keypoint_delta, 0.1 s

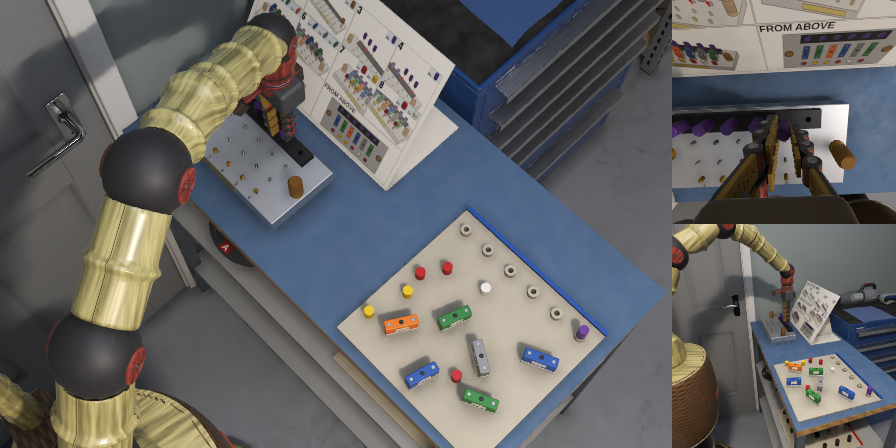R -137 1561 866, 0 100 0, 68 0 -73, 14. Camera 1658, -3 92 40, 100 3 0

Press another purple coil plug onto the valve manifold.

R501502501510500489490500510
